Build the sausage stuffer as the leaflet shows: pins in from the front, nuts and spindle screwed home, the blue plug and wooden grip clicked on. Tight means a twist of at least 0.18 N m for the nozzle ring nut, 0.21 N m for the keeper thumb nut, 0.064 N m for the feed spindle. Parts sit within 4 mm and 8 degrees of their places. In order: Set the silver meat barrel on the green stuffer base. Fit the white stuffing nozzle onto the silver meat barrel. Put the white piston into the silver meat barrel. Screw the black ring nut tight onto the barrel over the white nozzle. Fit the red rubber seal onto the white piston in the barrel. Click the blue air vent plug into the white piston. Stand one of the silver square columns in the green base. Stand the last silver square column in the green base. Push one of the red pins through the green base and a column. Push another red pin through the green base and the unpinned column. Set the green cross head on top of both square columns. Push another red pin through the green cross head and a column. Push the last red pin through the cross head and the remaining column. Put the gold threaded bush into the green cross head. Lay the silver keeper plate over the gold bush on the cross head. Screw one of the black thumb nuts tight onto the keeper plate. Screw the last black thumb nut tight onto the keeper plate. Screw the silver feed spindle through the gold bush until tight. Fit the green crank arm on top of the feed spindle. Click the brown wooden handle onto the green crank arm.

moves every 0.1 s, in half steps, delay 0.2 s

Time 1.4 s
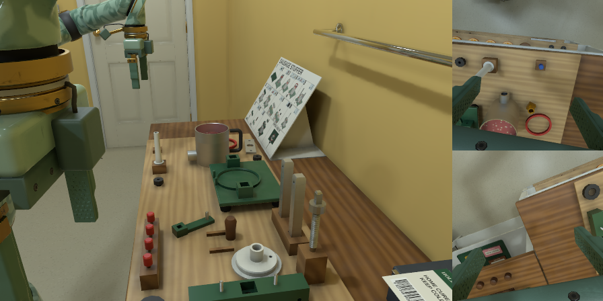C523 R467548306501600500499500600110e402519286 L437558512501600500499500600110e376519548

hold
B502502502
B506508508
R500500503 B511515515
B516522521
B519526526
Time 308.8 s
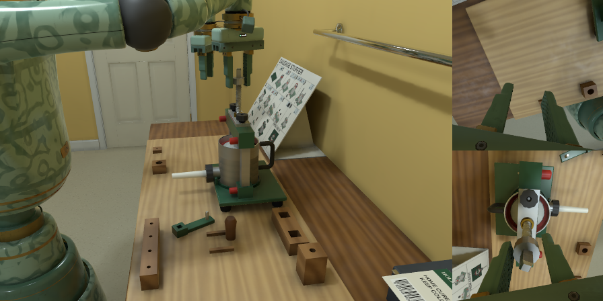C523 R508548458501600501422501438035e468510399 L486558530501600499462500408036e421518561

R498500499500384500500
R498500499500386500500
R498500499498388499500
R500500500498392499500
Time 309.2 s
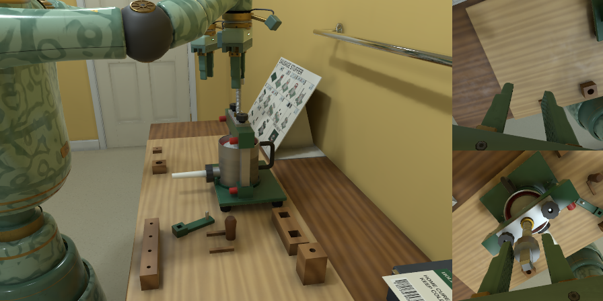C523 R508548458501600501497501400035e467515401 L486558530501600499462500408036e421518561

R500500500500416500500e499504502
R498500499500444500500
R498498499501472498500
hold
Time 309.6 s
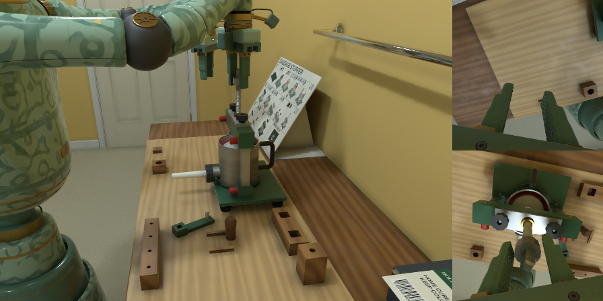C523 R508548458501600501562500422035e467517402 L486558530501600499462500408036e421518561

R500498500500500500500
hold
hold
R498500499499500502496
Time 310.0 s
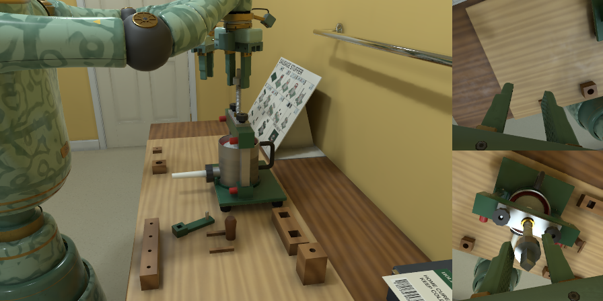C523 R508548458501600501568500427035e467517402 L486558530501600499462500408036e421518561

hold
R499498502500500500496
R499498502500500500500
R500498500500500500496
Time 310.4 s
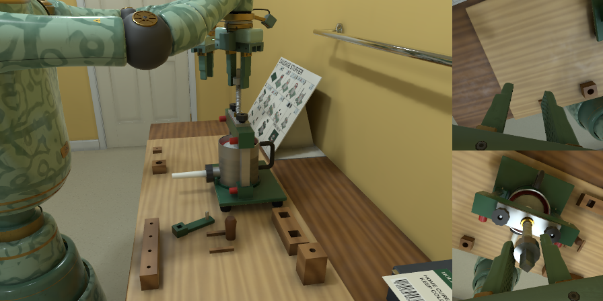C523 R508548458500600501568500427028e467516402 L486558530501600499462500408036e421518561

R498498499500502500500
R498498499500518500496
R500498500500538500500
R500498500500566500500
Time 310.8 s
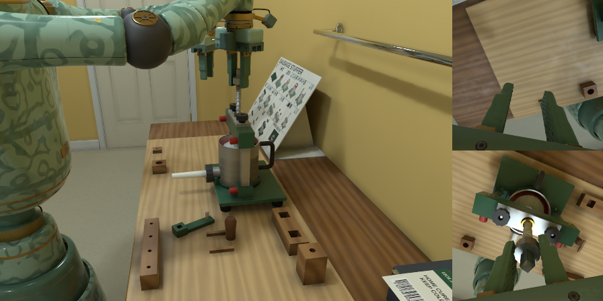C523 R508548458500600501566500425027e467516402 L486558530501600499462500408036e421518561

R498500499500592500500
R498500499500604500500
R498500499500610500500
R498500499500608500500
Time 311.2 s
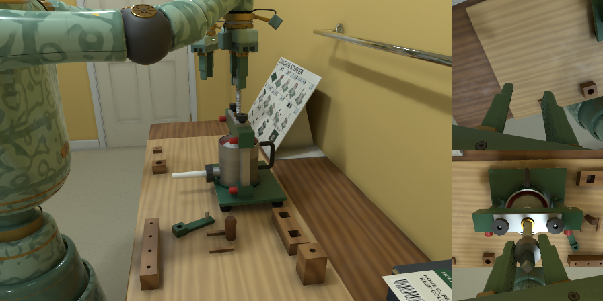C523 R508548458500600501517501401027e468513401 L486558530501600499462500408036e421518561

R500500500500608500500
R500500500499608502500
R498500499499610502500
R498500499500610500500
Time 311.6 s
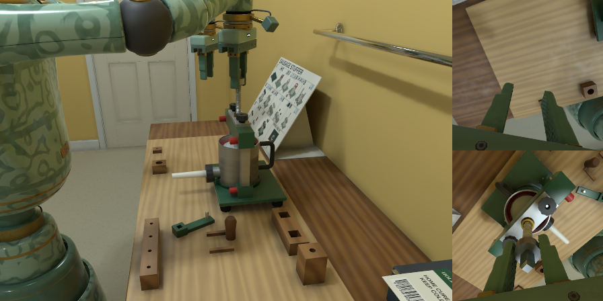C523 R508548458500600501439501420027e468508399 L486558530501600499462500408036e421518561

R498498499500610500500
R498498499500610500500
R498498499500610500500
R498498499499608502500
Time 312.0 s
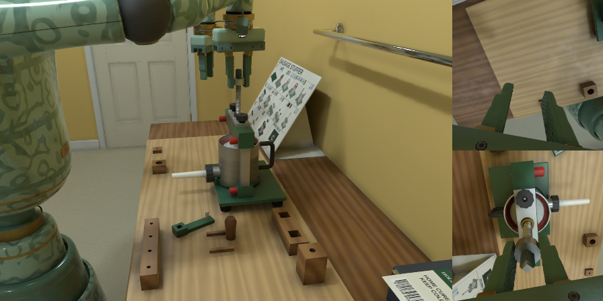C523 R508548458500600501400501491027e468504398 L486558530501600499462500408036e421518561

R498498499499610502500
R500498500500608500500
R498498499500608500500
R498498499500610500500
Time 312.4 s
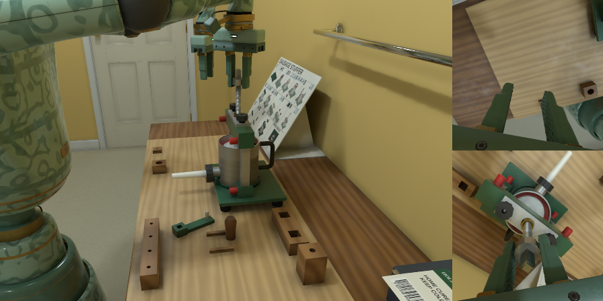C523 R508549458500600501419500559027e467500398 L486558530501600499462500408036e421518561

R498498499500608500500e495472503
R498498499500608500500
R498498499498610499500
R498498499498610499500
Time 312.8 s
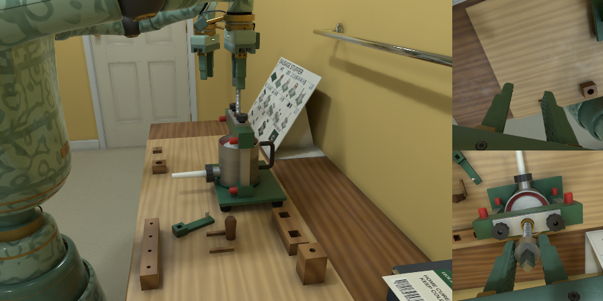C523 R508549458500600501499499600027e466494399 L486558530501600499462500408036e421518561

R498498499500608500500e496488505
R498498499500606500500
R500498500500602500500
R498498499500580500500
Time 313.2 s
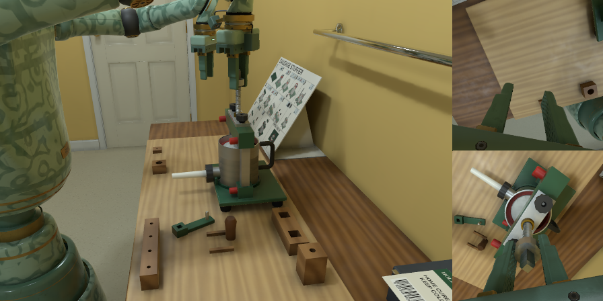C523 R508549458500600501572500569027e465491400 L486558530501600499462500408036e421518561

R497498500500552500500
R498498499500524500500
R500498500500508500500
hold
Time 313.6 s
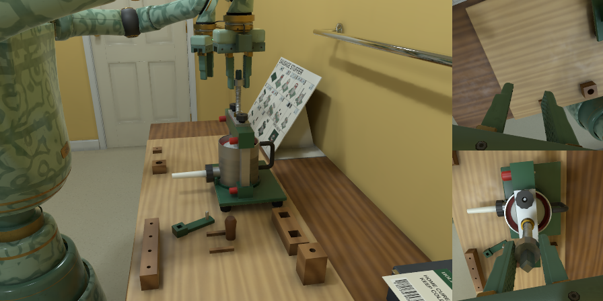C523 R508549458500600501597500524027e464489400 L486558530501600499462500408036e421518561

hold
R498498499500500500510
R498498499500500500508
R498498499500496500500
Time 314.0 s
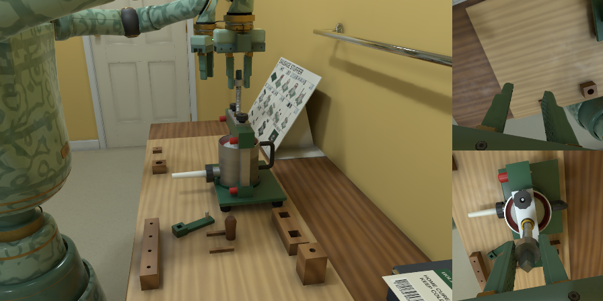C523 R508549458500600500598500522030e464489401 L486558530501600499462500408036e421518561

R497498500500480500500
R498500499500460500500
R500500500500430500500
R500500500500404500500
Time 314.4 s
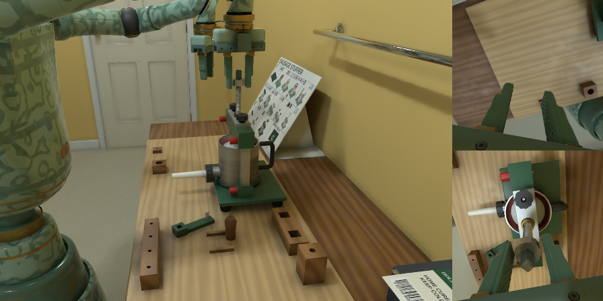C523 R508549458500600500595500532035e464490400 L486558530501600499462500408036e421518561

R498500499500392500500
R498500499500388500500
R498498499500388500500e506516499
R498498499500386500500
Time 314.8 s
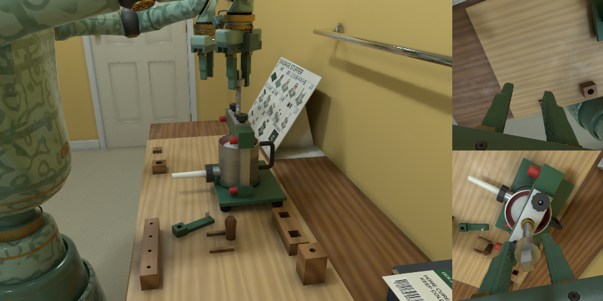C523 R508549458500600500559500581035e466493399 L486558530501600499462500408036e421518561

R497500500500388500500
R500500500500388500500
R500500500500388500500
R497500500500388500500
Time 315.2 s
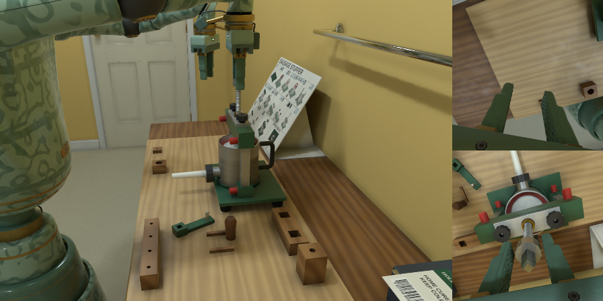C523 R508549458500600500468500595035e467499398 L486558530501600499462500408036e421518561

R497500500501388498500
R498500499500388500500
R498500499500390500500
R500498500500388500500
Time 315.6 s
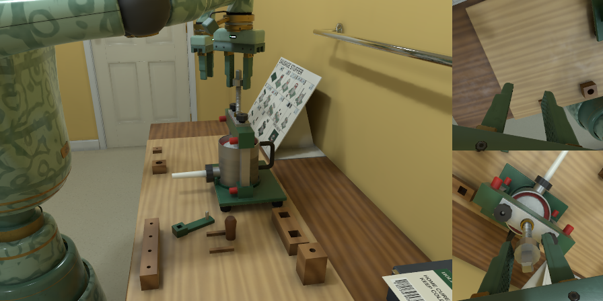C523 R508549458500600501408500538035e468505398 L486558530501600499462500408036e421518561

R500500500498388499500
R497500500500386500500
R497498500501386498500
R498500499501386498500
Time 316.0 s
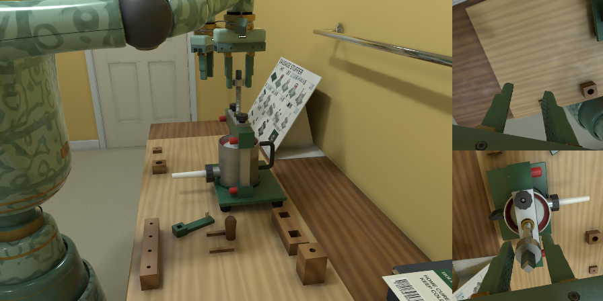C523 R508549458500600500410500456035e468509400 L486558530501600499462500408036e421518561

R498500499500388500500
R500500500498388499500
R499500502500388500500
R498498499500394500500
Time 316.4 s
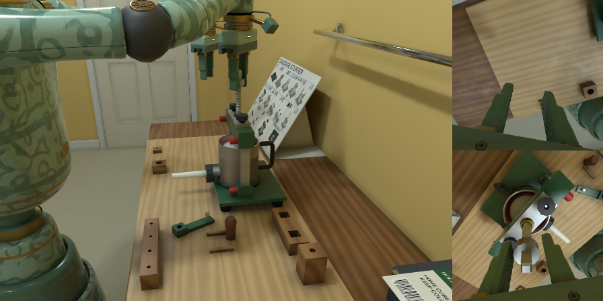C523 R508549458500600501474501404035e467514401 L486558530501600499462500408036e421518561

R498498499501418498500
R500498500501446498500
R500500500500474500500
R497500500500492500500
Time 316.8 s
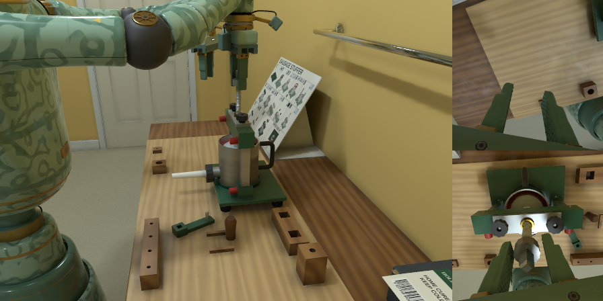C523 R508549458500600501542501409035e467517403 L486558530501600499462500408036e421518561

hold
hold
R500498500498502499496
hold
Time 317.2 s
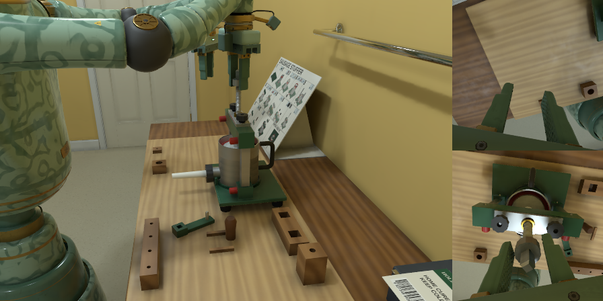C523 R508549458500600501549501413035e467518403 L486558530501600499462500408036e421518561

R500498500500500500496
R500500497
R498500499500500500496
R498500499500502500500
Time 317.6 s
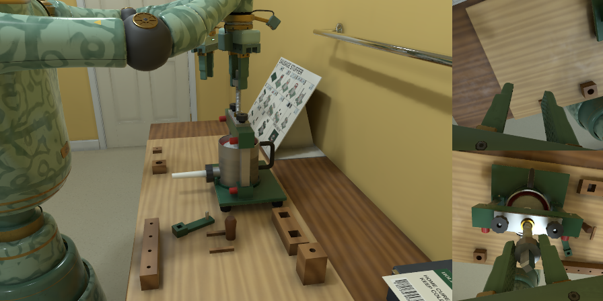C523 R508549458501600500548500412028e467517403 L486558530501600499462500408036e421518561

R498500499500518500500
R498500499500538500500
R498500499500568500500
R500500500500594500500
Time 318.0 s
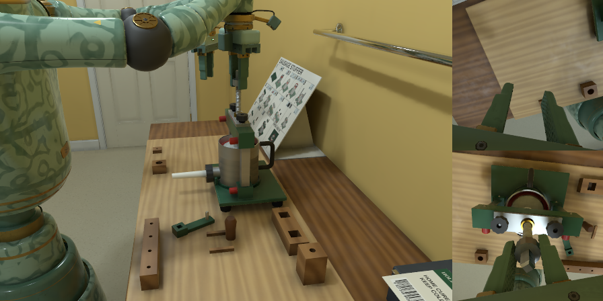C523 R508549458501600501539500408028e467517402 L486558530501600499462500408036e421518561

R500500500500606500500
R498500499500610500500
R498500499500610500500
R498500499500610500500
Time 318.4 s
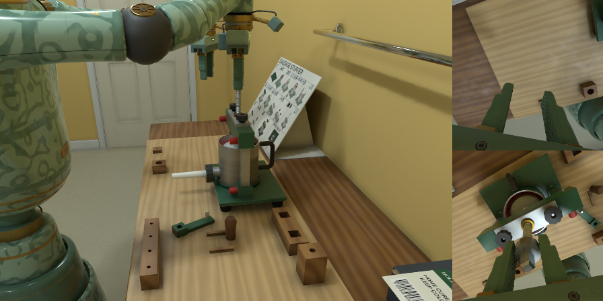C523 R508549458501600500471501404028e468512400 L486558530501600499462500408036e421518561

R500500500500610500500
R500500500500612500500
R500500500500612500500
R498500499500610500500
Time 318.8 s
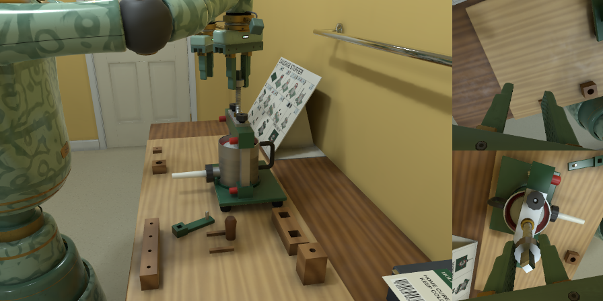C523 R508549458500600501409501458028e468508399 L486558530501600499462500408036e421518561

R498500499500608500500
R500500500500608500500
R500500500500610500500
R498500499500610500500
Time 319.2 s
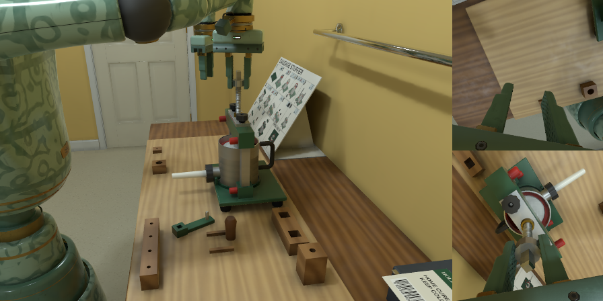C523 R508549458500600501408500538028e468503398 L486558530501600499462500408036e421518561

R498500499498610499500
R498500499500610500500
R500500500500610500500
R500500500500610500500e493474505
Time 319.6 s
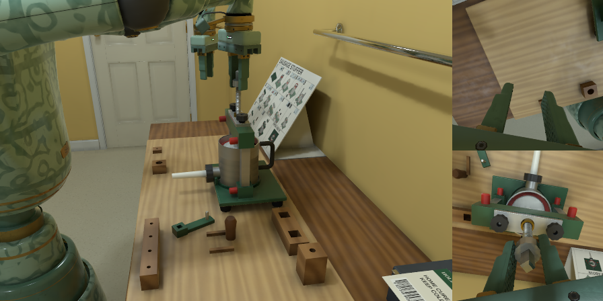C523 R508549458500600500467500594028e467499398 L486558530501600499462500408036e421518561

R498500499500610500500
R498500499498610499500
R498500499498608499500
R501500498500602500500
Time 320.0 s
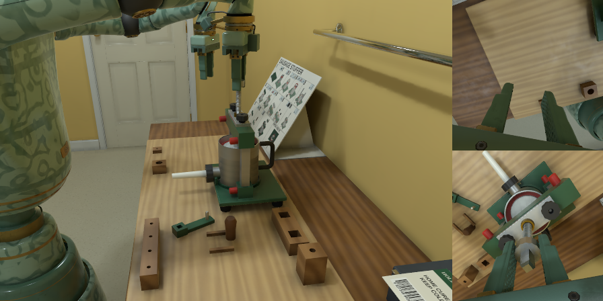C523 R508550458500600501548500588028e466494399 L486558530501600499462500408036e421518561

R498500499500580500500
R498500499498554499500
R498498499498526499500
R500498500500508500500
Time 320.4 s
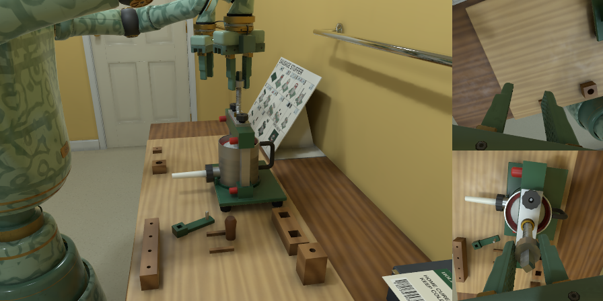C523 R508550458500600500592500539028e465491400 L486558530501600499462500408036e421518561

hold
hold
R498498499501500498510
R498498499501500498508
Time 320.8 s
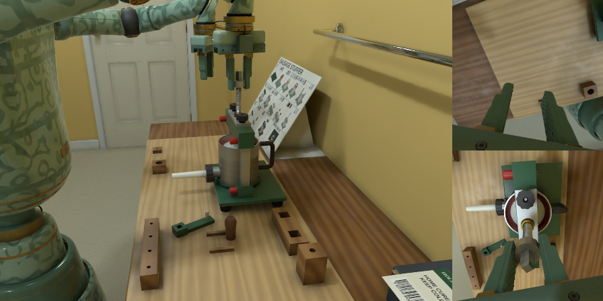C523 R508550458500600500595500532028e465491400 L486558530501600499462500408036e421518561

R498498499500500500500
hold
R500500500500496500500
R500500500500482500500
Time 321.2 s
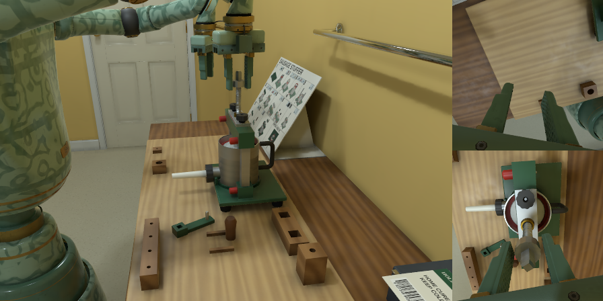C523 R508550458500600500595500532036e465490400 L486558530501600499462500408036e421518561

R498500499500462500500e500502500
R498500499500432500500
R498498499500404500500
R500500500500392500500
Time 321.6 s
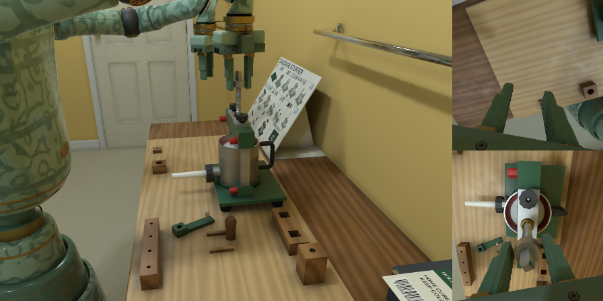C523 R508550458500600500586500552036e465491400 L486558530501600499462500408036e421518561

R500500500500390500500
R498500499500388500500
R497498500498388499500
R497498500498390499500
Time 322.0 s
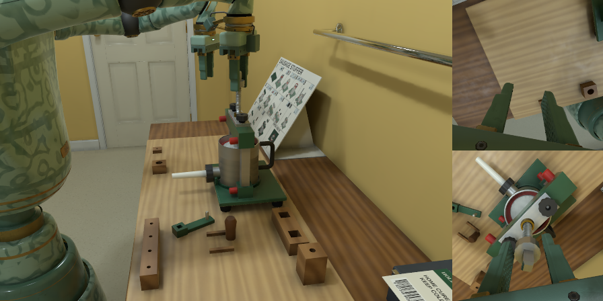C523 R508550458500600501522499598036e467497398 L486558530501600499462500408036e421518561

R498500499499390502500
R500500500499390502500e500518500
R500500500500388500500
R497500500500388500500
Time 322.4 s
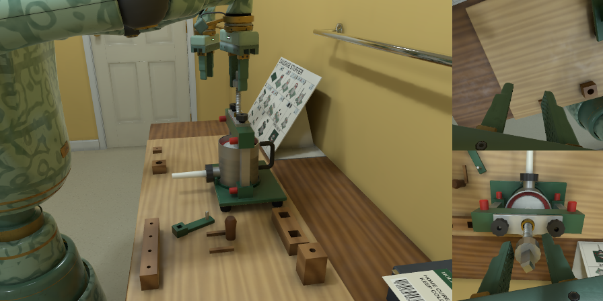C523 R508550458500600500442500581036e468501398 L486558530501600499462500408036e421518561

R498498499500390500500
R498500499498390499500
R500500500498388499500
R499500502500388500500
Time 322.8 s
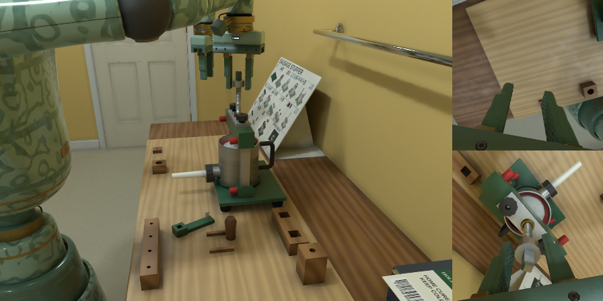C523 R508549458500600501401500511036e468506398 L486558530501600499462500408036e421518561

R498500499500388500500
R498500499500390500500
R498500499500390500500
R498500499498390499500
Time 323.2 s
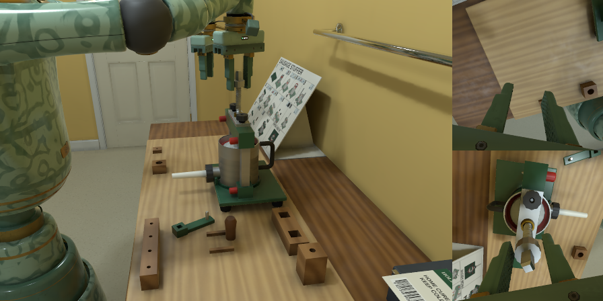C523 R508550458500600500426501433036e468511400 L486558530501600499462500408036e421518561

R500498500498390499500
R500498500500390500500
R497498500500396500500
R498500499500420500500
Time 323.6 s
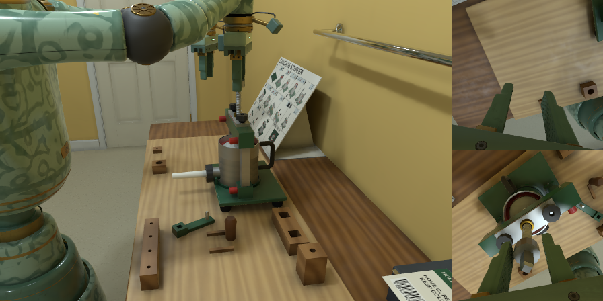C523 R508550458501600500490500400036e467514401 L486558530501600499462500408036e421518561

R500500500500448500500
R497500500500474500500
hold
hold
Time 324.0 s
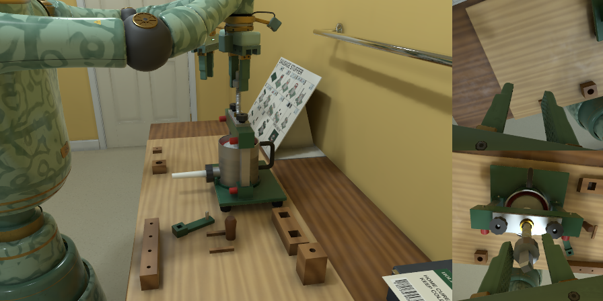C523 R508550458500600500551500414036e467518403 L486558530501600499462500408036e421518561

hold
R500498500500500500496
hold
R500500500500500500496
hold
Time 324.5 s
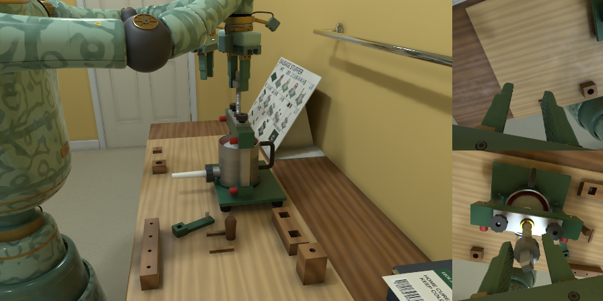C523 R508550458500600500552500415032e467518403 L486558530501600499462500408036e421518561

R500500500501500498496
R498498499501502498500
R498498499500518500496
R500498500500538500500
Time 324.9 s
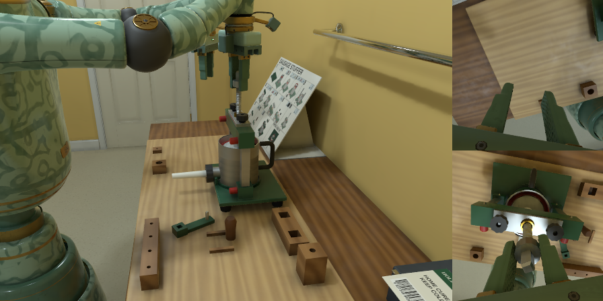C523 R508550458501600501552500415027e467518402 L486558530501600499462500408036e421518561

R499498502500566500500
R498498499500590500500
R498498499500602500500
R498498499500608500500
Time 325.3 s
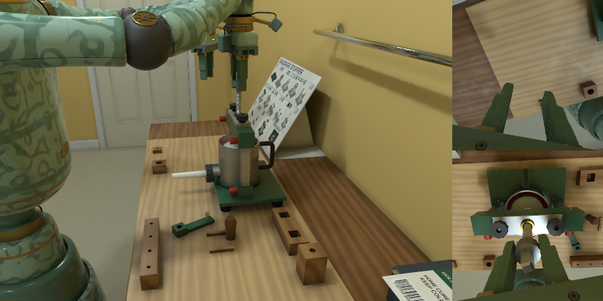C523 R508550458501600500517500401027e467515401 L486558530501600499462500408036e421518561

R498498499500610500500
R500498500500608500500
R500498500500606500500
R498498499501608498500
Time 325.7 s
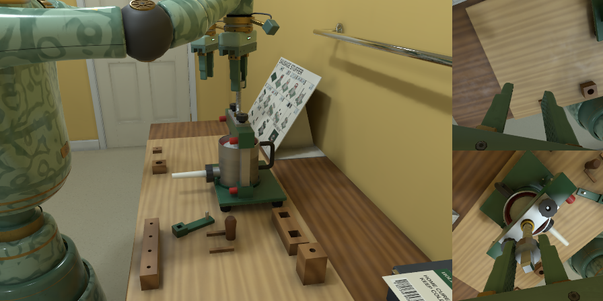C523 R508550458500600500448501414027e468512400 L486558530501600499462500408036e421518561

R498498499501608498500
R500498500500610500500
R500498500500608500500
R499498502500608500500
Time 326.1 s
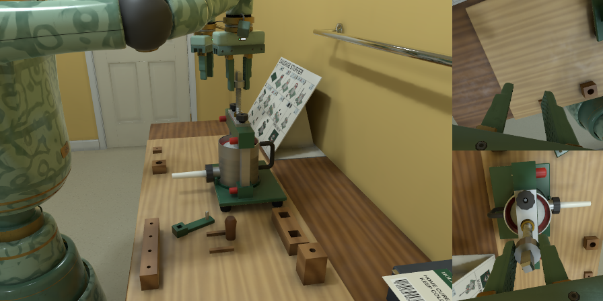C523 R508550458500600501401501488027e468507399 L486558530501600499462500408036e421518561

R498498499501608498500
R498498499501608498500
R498498499500608500500
R500498500500608500500
